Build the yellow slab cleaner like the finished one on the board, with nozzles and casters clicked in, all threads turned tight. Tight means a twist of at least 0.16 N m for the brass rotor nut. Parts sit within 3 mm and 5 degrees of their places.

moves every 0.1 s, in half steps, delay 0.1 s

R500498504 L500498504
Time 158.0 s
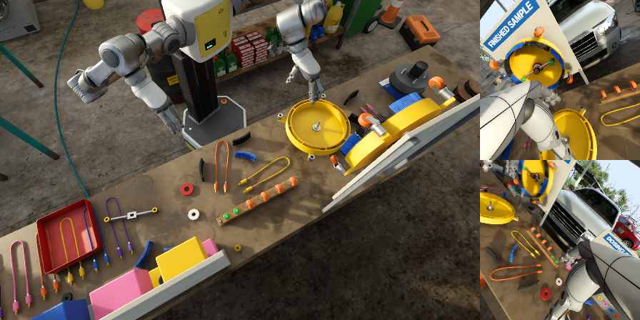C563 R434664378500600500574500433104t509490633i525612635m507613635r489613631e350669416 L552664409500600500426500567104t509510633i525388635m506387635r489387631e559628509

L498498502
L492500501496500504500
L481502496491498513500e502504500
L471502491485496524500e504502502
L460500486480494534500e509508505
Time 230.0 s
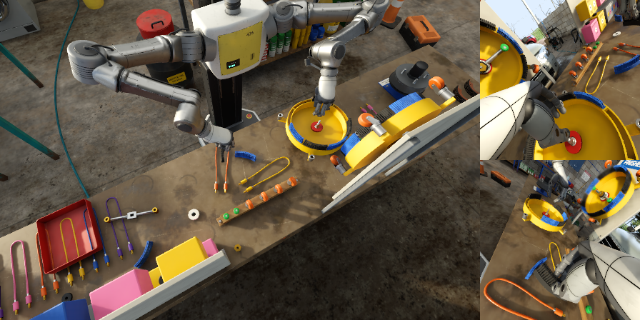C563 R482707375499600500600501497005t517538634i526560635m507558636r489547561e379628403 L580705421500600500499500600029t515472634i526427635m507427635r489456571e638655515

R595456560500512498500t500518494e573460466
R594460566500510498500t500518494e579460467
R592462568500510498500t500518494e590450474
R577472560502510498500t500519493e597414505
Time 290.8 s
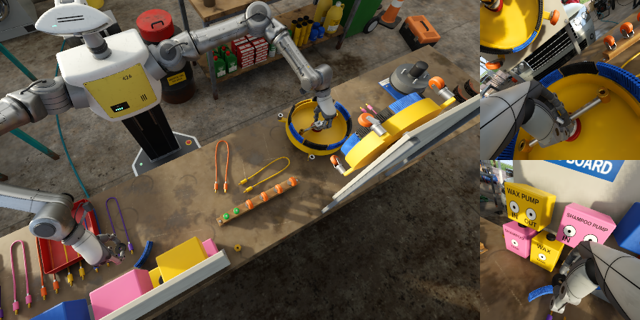C563 R399712277525595517555500416015t516529622i518572624m507549567r489547560e289633315 L590732420500600500449500586023t515471634i526432636m507432635r489453560e512650490

R594492570t501513496e578504477
R594490568500498498500t501513496e582504479
R592490568500498498500t501513496e589500484
R590490569500496498500t501513496
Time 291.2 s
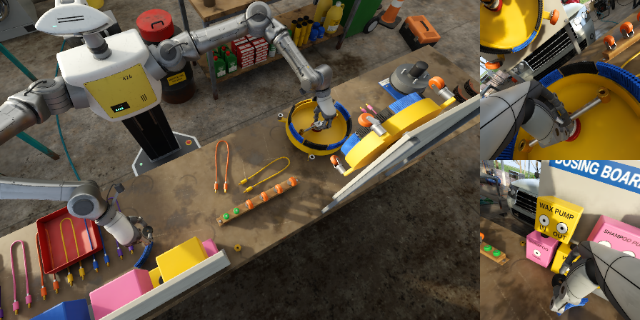C563 R420710291525595517556500417015t516529622i518572624m507549567r489547560e305634310 L590732420500600500449500586023t515471634i526432636m507432635r489453560e512650490

R583490563t501513496
R570490555t501513496
R555496542t501513496e566498501
R536508530500498500500t501513496
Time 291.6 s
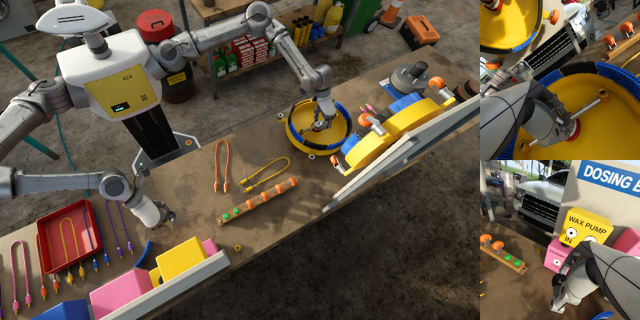C563 R437709304525595518557500418015t516529622i518572624m507549567r489547560e322633308 L591732420500600500449500586023t515471634i526432635m507432635r489453560e512650490

R518510518t500509498i501490497
R505506506t501506499i501493498
R498500500
Rt501507498m500499501
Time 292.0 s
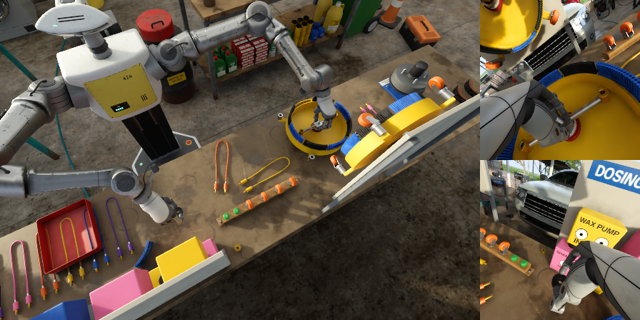C563 R441711307525595518557500418015t516529623i518572624m507549567r489547560e329634308 L590732420500600500449500586023t515471634i526432635m507432635r489453560e512650490

Rt501507498i501494498
hold
hold
R494498499
R492498499
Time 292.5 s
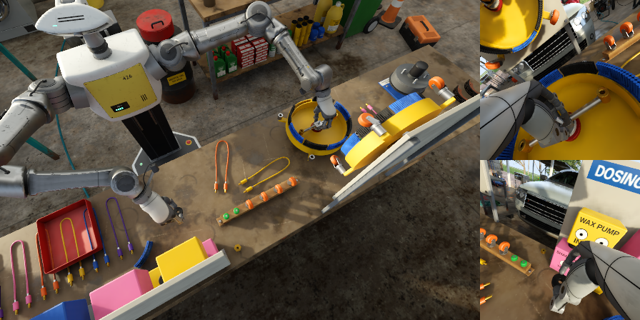C563 R441711307525595518558500418015t516529623i518572624m507548568r489547560e329634308 L590732420500600500449500586023t515471634i526432635m507432635r489453560e512650490

hold
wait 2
Lt502489497i499505498m499505498
L496496500502498502500t500499500i500501500m500501500
R496498500 Lt500501500i500499500m500499500
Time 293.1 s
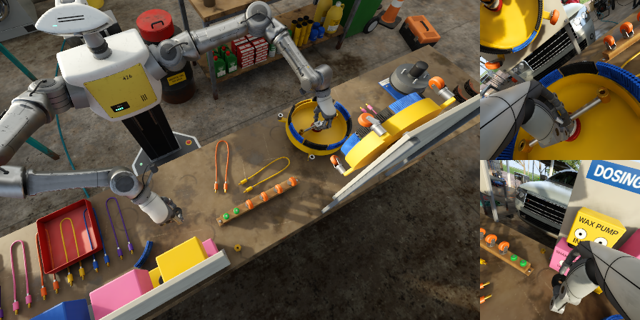C563 R441711306525595518558500418015t516529623i518572624m507548568r489547560e328634308 L590732420500600500449500586023t515471634i526432635m507431635r489453560e512650490

L496496500500500500500
Lt500500499i500499500m500499500
Li500499500m500499500
L498492502t499504500i500495500m500495500r500500501
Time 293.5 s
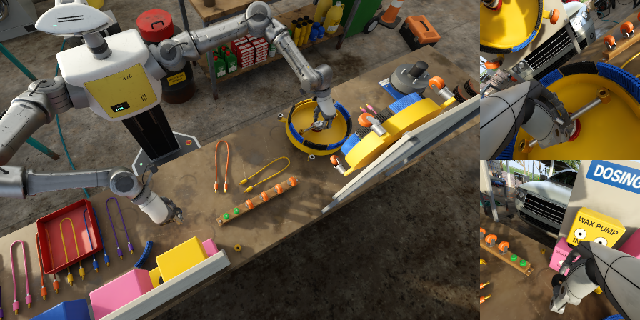C563 R441711306525595518558500418015t516529623i518572624m507548568r489547560e328634308 L590732420499600501449499586027t515473634i526430636m507430635r489453560e512650490

L498486502t499507500i500492500m500492500r500502505
L496478500t499505500
L496466500t500501500i499496500m500497500r500501506
L496444500t500498500r500501506
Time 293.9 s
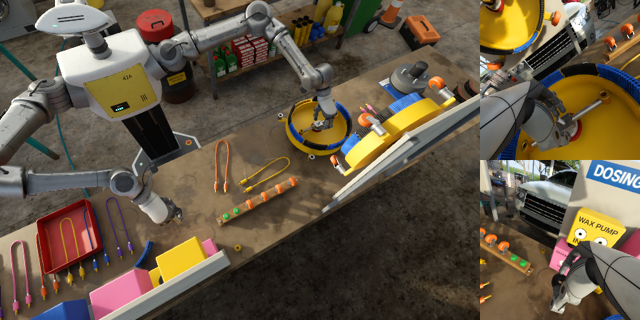C563 R441711306525595518558500418015t516529623i518572624m507548568r489547560e328634308 L590730420499600501449499586040t514479634i526423636m507423635r489455564e512649490

L494426497r500501505
L481434476500502500500r500501504
L465454454r500501502
L449472425500504500500
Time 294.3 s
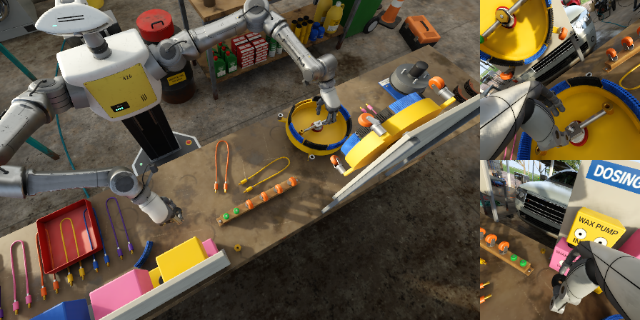C563 R441711306525595518558500418015t516529623i518572624m507548568r489547560e328634308 L589717418499600501449499586039t514477634i525422636m507422635r489456570e510646492

L438480408500504500500
L431486399500506500500
L429490399
L429494399498504500500e517506454
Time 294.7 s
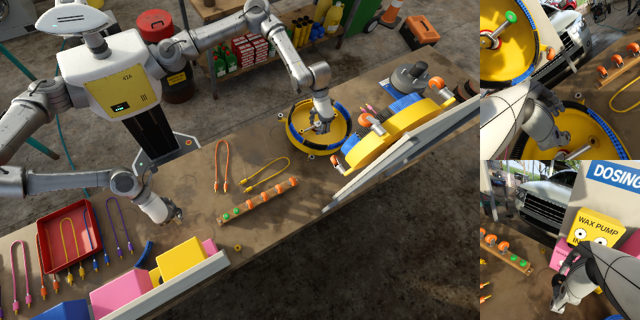C563 R441711306525595518558500418015t516529623i518572624m507548568r489547560e328634308 L577713400499600501452498587039t514477634i525422636m507422635r489457571e511646490

L429496399498506500500
L430496397
L431500399500504500500
L429502399500506500500
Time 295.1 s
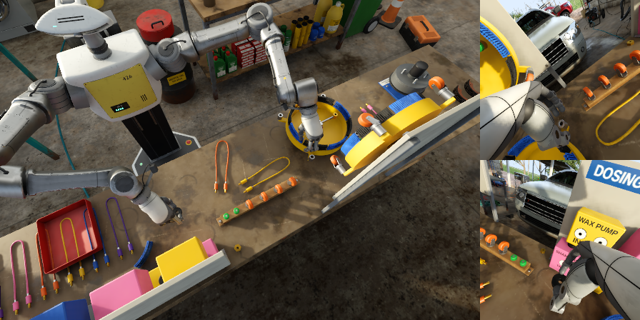C563 R441711306525595518558500418015t516529623i518572624m507548568r489547560e328634308 L562712378499600501454499589039t514477634i525422636m507422635r489457571e514647480

L429504399498506500500
L431504399498506500500
L431506401e511520414
L431508401500504498500e506518411
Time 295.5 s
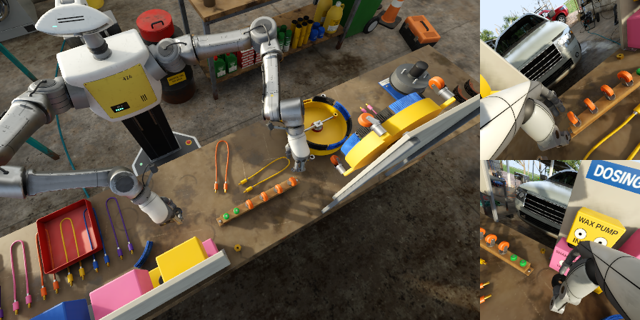C563 R441711306525595518558500418015t516529623i518572624m507548568r489547560e328634308 L547713356499600501458499591039t514477634i525422636m507422635r489457571e518652465

L431510401500506498500e502520407
L429512399498506500500e497526402
L431512401498504500500e491522402
L431516403498504498500
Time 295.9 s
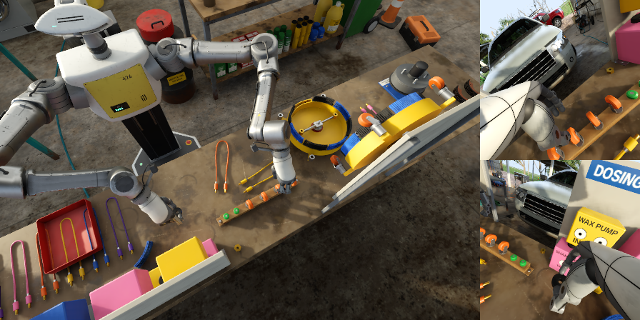C563 R441711306525595518558500418015t516529623i518572624m507548568r489547560e328634308 L533716334499600501461499592039t514477634i525422636m507422635r489457571e518655447

L431516401498506498500
L431520401
L431522401500504500500
L433526403500506498500e459530398
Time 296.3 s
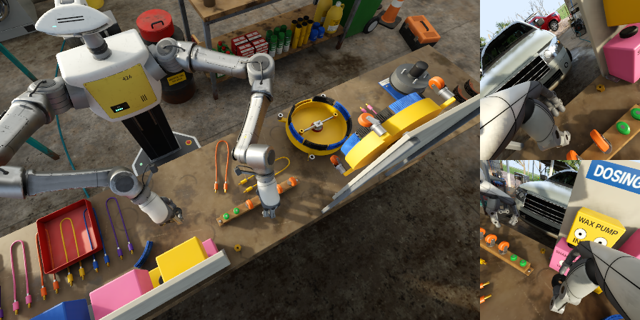C563 R441711306525595518558500418015t516529623i518572624m507548568r489547560e328634308 L518720313499600501464499593039t514477634i525422636m507422635r489457571e514660426

L433530405498506498500e453528401
L438534412498504498500e447530405
L443534420498504498500e444534414
L453534435e448532429
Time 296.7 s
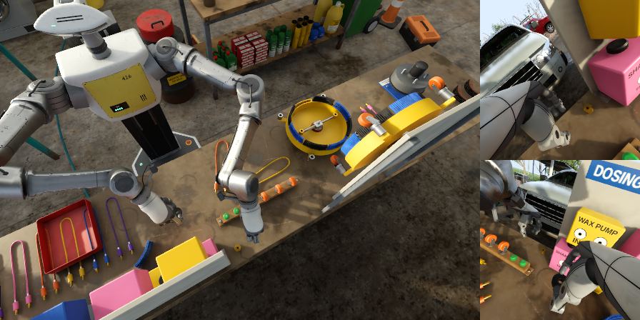C563 R441711306525595518558500418015t516529623i518572624m507548568r489547560e328634308 L504727293499600501468499595039t514477634i525422636m507422635r489457571e504666405

L464532450498502500500
L478528468498502500500
L488524483498502498500
L495512494
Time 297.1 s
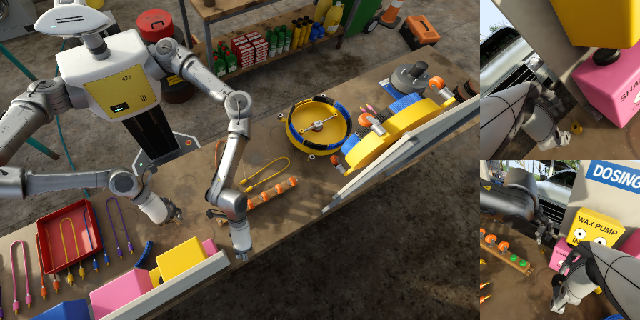C563 R440711306525595518558500418015t516529623i518572624m507548568r489547560e328634308 L496734281499600501470499595039t514477634i525422636m507422635r489457571e495671393

hold
hold
L498498504
hold
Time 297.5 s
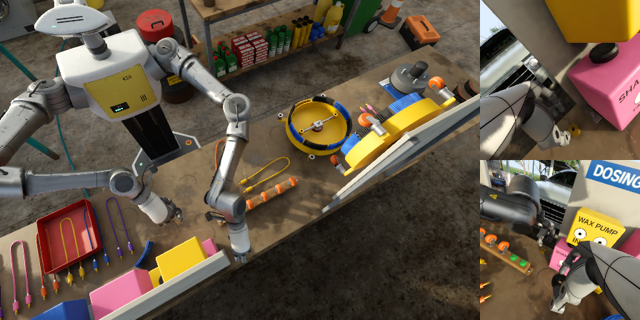C563 R441711306525595518558500418015t516529623i518572624m507548568r489547560e328634308 L495736279500600501470500595039t514477634i525422636m507422635r489457571e494673393

Lt499503501i499495501m499504498
Lt498513502i497484502m498519486
Lt496525501i495474501m499528466
Lt496528498i493474497m501525457
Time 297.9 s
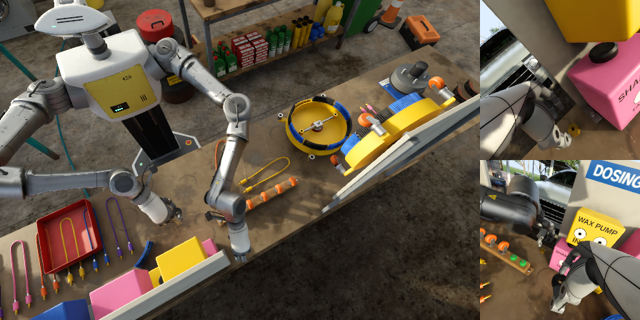C563 R441711306525595518558500418015t516529623i518572624m507548568r489547560e328634308 L495736280500600500470500595046t513485636i524411638m505436626r489457571e494673393

Lt497520497i494483496m501511466
Lm501502480
Lm500500491
Lm500500495
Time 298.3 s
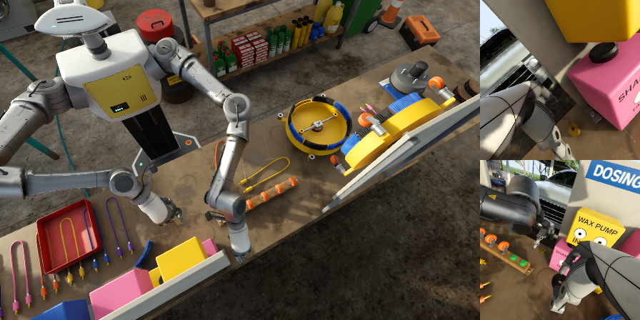C563 R441711306525595518558500418015t516529623i518572624m507548568r489547560e328634308 L495736280500600500470500595070t509510633i517393636m507453584r489457571e494673393

Lt500498501i499498500
L498502502t501494501i500502500
L498506502t502491501i500506500
L498508502t502491500i500509500
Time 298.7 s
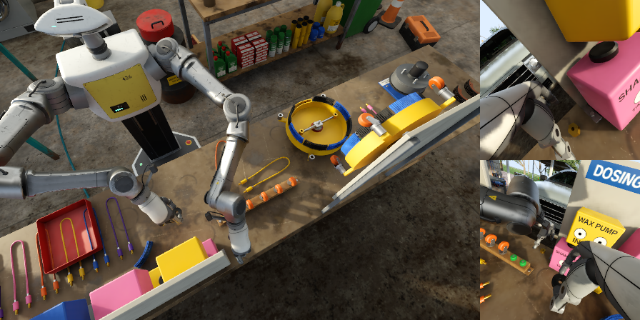C563 R441711306525595518558500418015t516529623i518572624m507548568r489547560e328634308 L495737280500600500470500595067t509507634i516394636m506453580r489457571e494673393

L498508504500502500500t501494499i500510499
L498508504t501495499i500510500
L498506502t501493500i500510500
L498508502t502491500i500510500
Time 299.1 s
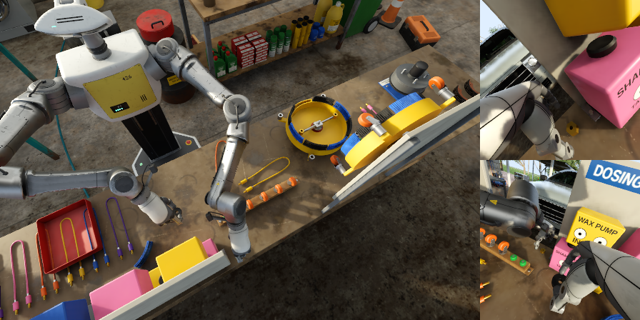C563 R441711306525595518558500418015t516529623i518572624m507548568r489547560e328634308 L495739280500600500471500596051t511497634i516407636m506453580r489457571e494674393

L498508502t502490500i500511500
L498508504t502489500i500510500
L498508504498502500500t502490500i500505500
L498508502t502491500i500503500
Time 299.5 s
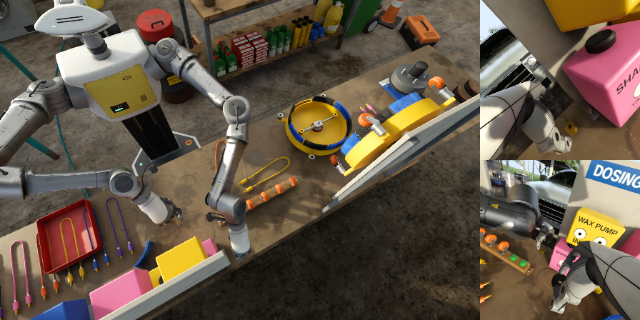C563 R441711306525595518558500418015t516529623i518572624m507548568r489547560e328634308 L495741280500600500471500596032t513484634i517420636m506453580r489457571e493676392

L498508502t500502500i500503500
L496506502t500497499i501510498m500500498r500500498
L498506502t500501500i500501500m500499500r499500500
L498508502t500496500i499498500m500500501r500500501
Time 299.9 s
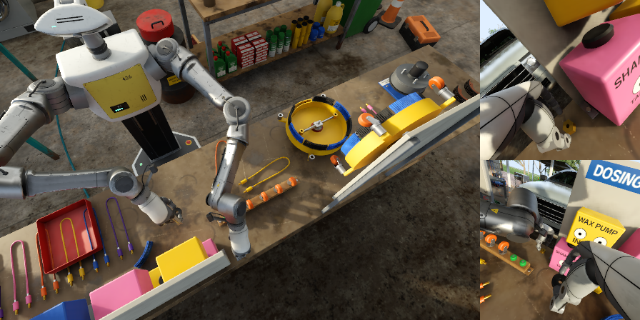C563 R441711306525595518558500418015t516529623i518572624m507548568r489547560e328634308 L495743280500600500472500596024t514480634i517426635m506453579r489457570e494677393

L498508504t500496500i499501500m500500501r500500501
L498508504500502500500t501488499i501511498m500500497r500500497
L498508504t500499500i500499500m500499500r500500499
L498508502m500500501r500500501
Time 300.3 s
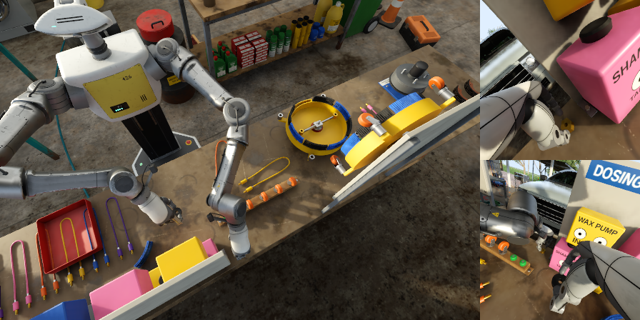C563 R441711306525595518558500418015t516529623i518572624m507548568r489547560e328634308 L495745280500600500473500596015t515472633i517430634m507453578r489457570e493678393

L498508502
L498508502
L498508502
L498506502
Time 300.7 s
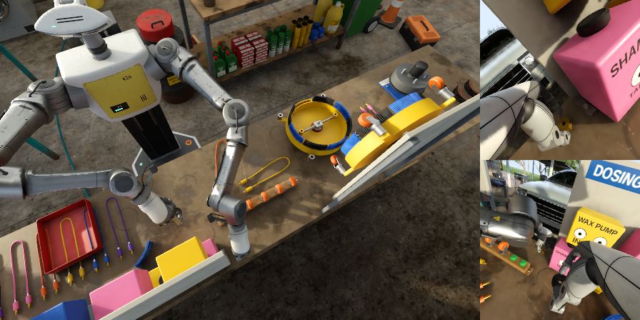C563 R441711306525595518558500418015t516529623i518572624m507548568r489547560e328634308 L495748280500600500473500596023t514477634i517423635m507453580r489457572e493680392

L498506504
L498506504
L500508502
hold
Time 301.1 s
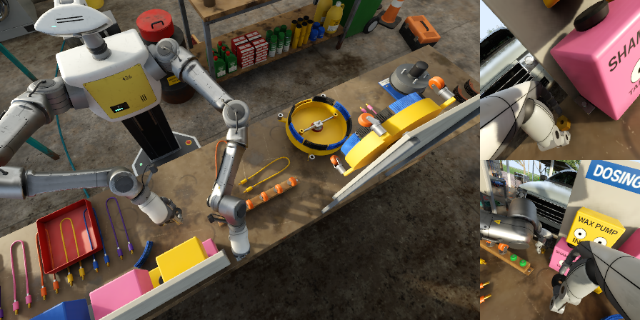C563 R441711306525595518558500418015t516529623i518572624m507548568r489547560e328634308 L495749280500600500473500596023t514477634i517423635m507453580r489457572e493681392

hold
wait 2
L498498504
L499498506
hold
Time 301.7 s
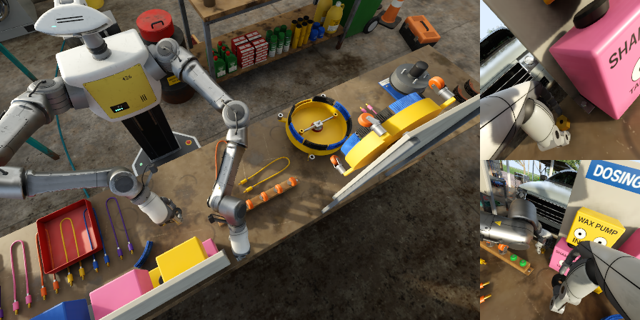C563 R441711306525595518558500418015t516529623i518572624m507548568r489547560e328634308 L495750280500600500473500596023t514477634i517423635m507453580r489457572e492682392

hold
hold
L498498502500502500500t501497500i500502500
Lt501495500i500504500
L498498502500502500500
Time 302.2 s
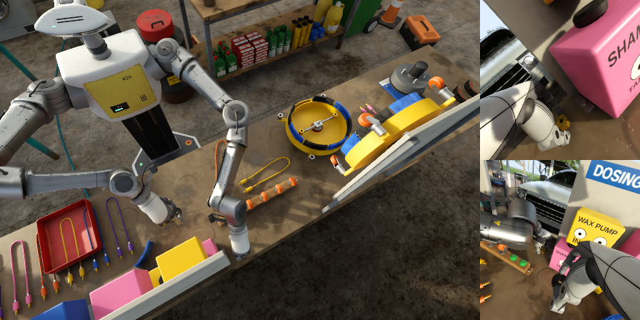C563 R441711306525595518558500418015t516529623i518572624m507548568r489547560e328634308 L495750280500600500473500596021t514475634i517424635m507453580r489457572e493682393

Lt501496500i500504500
Li499504500
Lt500497500i499504500
Li500504500
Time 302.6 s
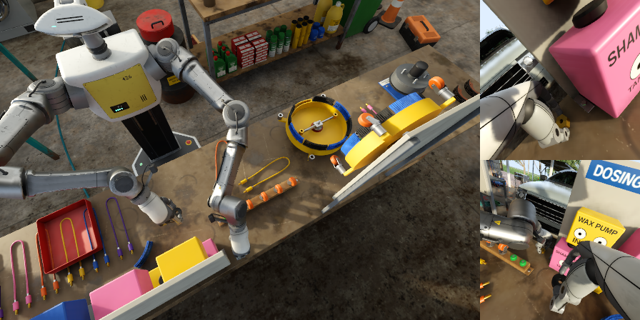C563 R441711306525595518558500418015t516529623i518572624m507548568r489547560e328634308 L495750280500600500474500597014t515471634i516428635m507453580r489457572e493682393

L498498502t500497500i500505500
Lt500501500i500501500
Lt500494499i501507498m500500499r500500499
Lt501486496i502514495m500500497r500500497
Lt502480494i503519494m500500496
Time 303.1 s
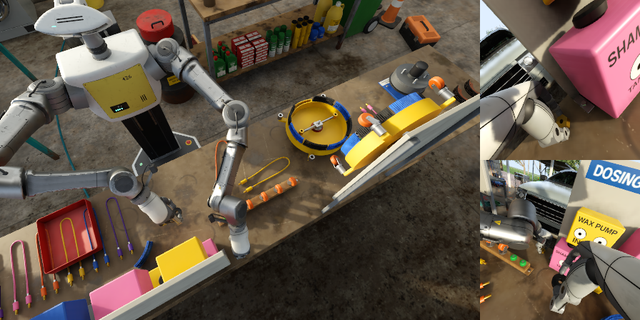C563 R441711306525595518558500418015t516529623i518572624m507548568r489547560e328634308 L495750280500600500474500597012t515470634i516430635m507453580r489457571e492682392

L498494502t502481494i503517494r500500497
L498492502t502481494i503518494m500500497r500500497
L498488502t502481494m500500497r500500497
L498484504t502481494m500500497r500500497
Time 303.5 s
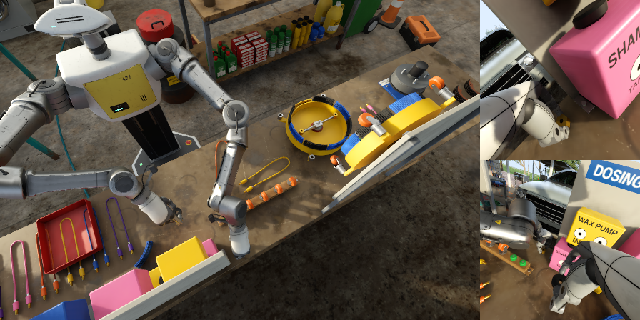C563 R441711306525595518558500418015t516529623i518572624m507548568r489547560e328634308 L495750280500600500474500597010t516468634i517432635m507453576r489456567e492681392

L498478504t502481494m500500497r500499497
L498472504t502481494m500500497r500499497e499482494
L497462508500498500500t502481494m500500497r500499497
L496450515500494500500t502481494m500500497
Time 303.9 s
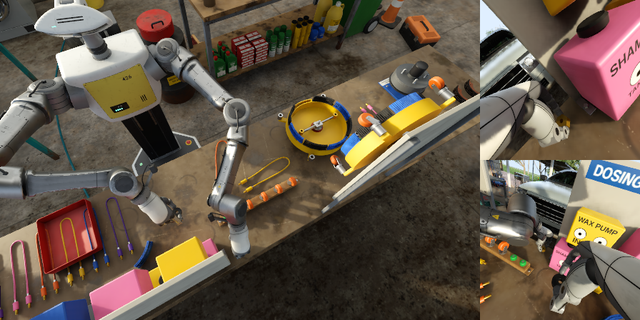C563 R441711306525595518558500418015t516529623i518572624m507548568r489547560e328634308 L495746280500600500474500597010t516468634i517432635m507453572r489456563e493679393

L491434527500490500500t502481494m500499497r500499498
L488424542502488500500t502481494
L486416556502486500500t502481494m500499499r500498499
L483412566500484500500t502481494e533446547
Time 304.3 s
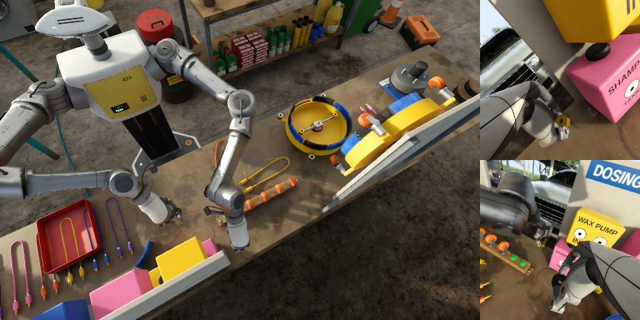C563 R441711306525595518558500418015t516529623i518572624m507548568r489547560e328634308 L494733285500600500468500595010t516468634i517432635m507452568r489455561e499671398

L480418577500484500500t502481494e532448549
L479424583502484502500t502481494e528448551
L478434589502484502500t502481494
L476440593502484502500t502481494
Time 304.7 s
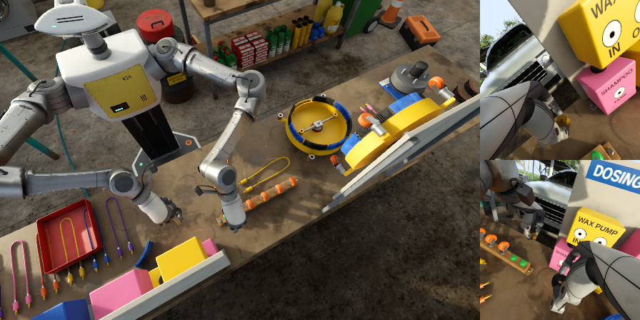C563 R441711306525595518558500418015t516529623i518572624m507548568r489547560e328634308 L491716301500600499457501590010t516468634i517432635m507452568r489453560e507660410

L475444597502484502500t502481494
L473450602504484502500t502481494
L473458602504484500500t502481494e514464555
Rt502507498i500494498r500499501 L475464599502484500500t502481494e512466557
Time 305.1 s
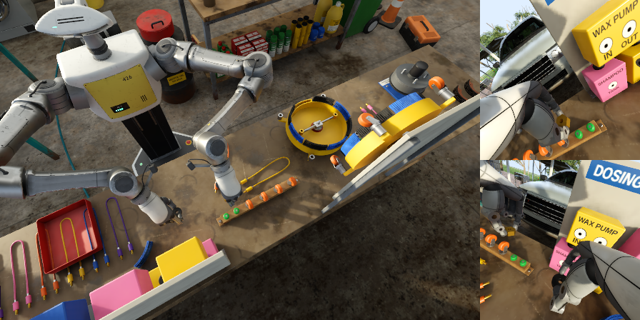C563 R441711306525595518558500418015t516529623i518572624m507548568r489547560e328634308 L486704321500600499446501584010t516468634i517432635m507452568r489453560e512652424

Rt502507498 L478474589502486502500t502481494
Rt503507498 L480484577504490502500t502481494
Rt503507498 L484496556504492502500t502481494
Rt503507498 L488504538502494500500t502481494
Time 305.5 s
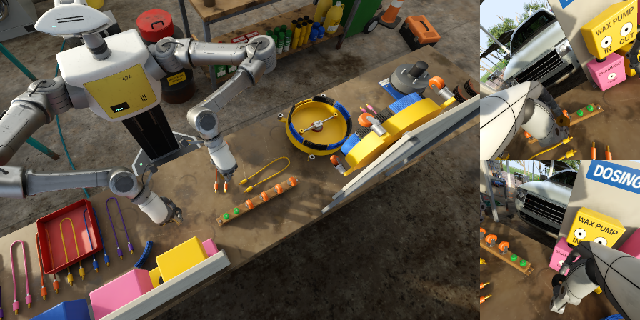C563 R441711306525595518558500418015t516529623i517572624m507548568r489546561e328634308 L481699340500600499438501579010t516468634i517432635m507452568r489453560e515646436

Rt503506498 L492506521502496500500t502481494
Rt503506498 Lt502481494
Rt503506498 Lt502481494
Rt502506499 Lt502481494
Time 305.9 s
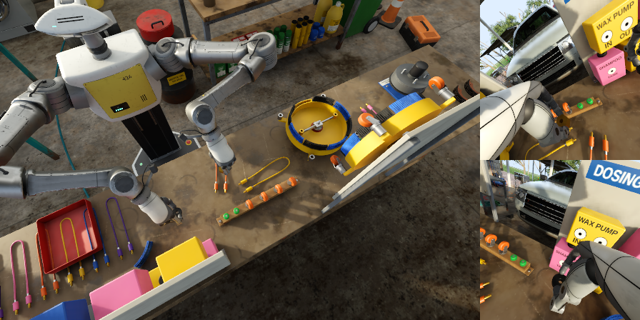C563 R441711306525595518558500418015t516529622i517572624m507548568r489546561e328634308 L480700345500600500436500577010t516468634i517432635m507452568r489453560e515646439

Lt502481494
Lt502481494
L496498500t502481494
Lt502481494
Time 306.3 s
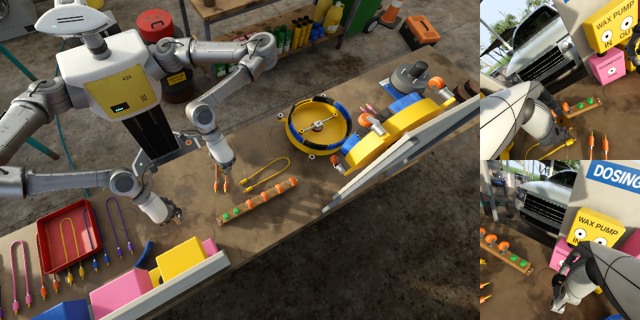C563 R441711306525595518558500418015t516529623i517572624m507548568r489546561e328634308 L480700345500600500436500577010t516468634i517432635m507452568r489453560e515646439

Lt502481494
L498498500t502481494
Lt502481494
Lt502481494
Lt502481494 B500503502
Lt502481494 B501513508
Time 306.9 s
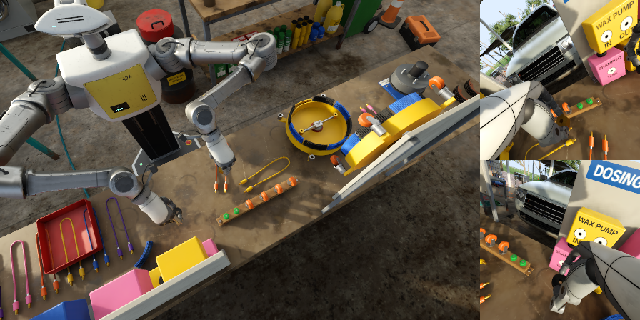C563 R441711306525595518558500418015t516529623i517572624m507548568r489546561e328634308 L480700345500600500436500577010t516468634i517432635m507452568r489453560e515646439

Lt502481494 B502527516
Lt502481494 B503541523
Lt502481494 B504552529
Lt502481494 B504558534
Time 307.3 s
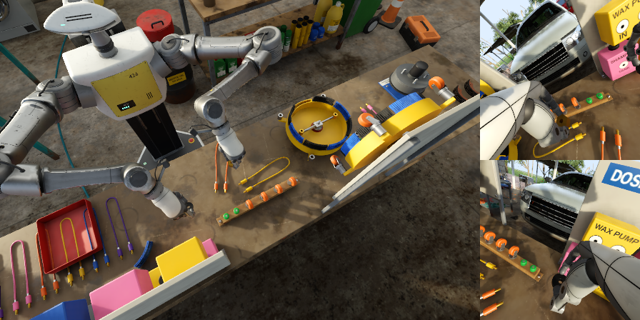C563 R455711314525595519561500421015t516529623i517572624m507548568r489546561e344634312 L492700354501600501432500574010t516468634i517432635m507452568r489453560e525646450

Lt502481494 B504561536
Lt502481494 B503559535
Lt502481494 B503553531
Lt502481494 B503544526
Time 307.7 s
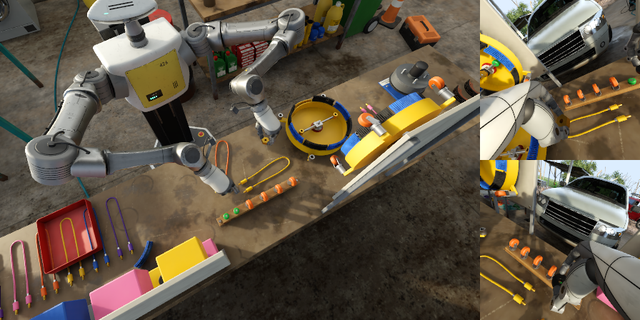C563 R492711337522595521569500427015t516529623i517572624m507548568r489546561e380634322 L526700380500600500425500566010t516468634i517432635m507452568r489453560e546646478

Lt502481494 B503533519
Lt502481494 B501519511
Lt502481494 B501509506
Lt502481494 B504511508
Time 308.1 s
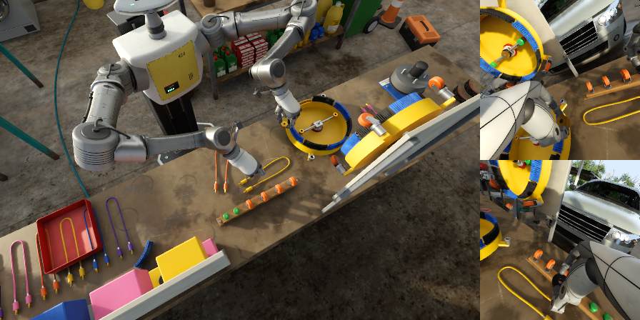C563 R512711352520595522573500432015t516529623i517572624m507548568r489546561e400634330 L543700397499600500421500562010t516468634i517432635m507452568r489453560e557646495

Lt502481494 B508524516
Lt502481494 B511538524
L518506514t502481494 B514549531
Lt502481494 B516556535
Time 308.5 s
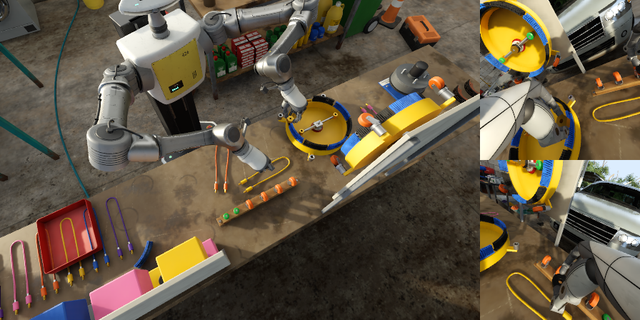C563 R524711359521595524576500435015t516529623i517572624m507548568r489546561e416634335 L552699406501600501419500558010t516468634i517432635m507452568r489453560e565646507

Lt502481494 B517559537
Lt502481494 B516556536
Lt502481494 B514550533
Lt503481494 B512541527
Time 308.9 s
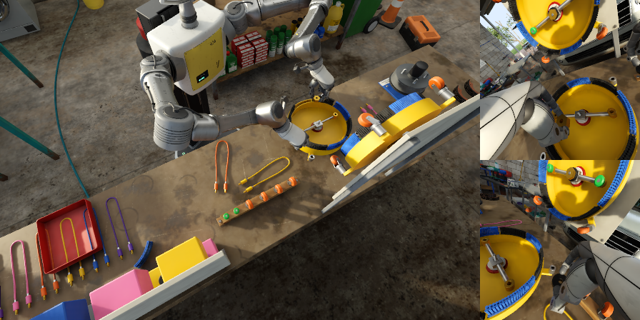C563 R560711386517595526582500443015t516529623i517572624m507548568r489546561e453634348 L584700436500600500413500549010t516468634i517432635m507452568r489453560e583646536

Lt503481494 B509529519
Lt503481494 B505515510
hold
hold
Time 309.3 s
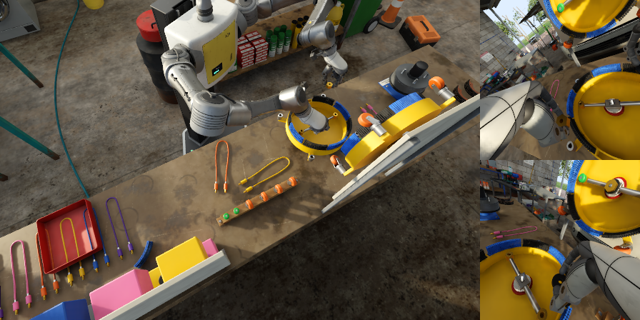C563 R578711402515595526586500449015t516529623i517572624m507548568r489546561e473634357 L598700453499600500410500544010t516468634i517432635m507452568r489453560e591646552

hold
hold
hold
hold
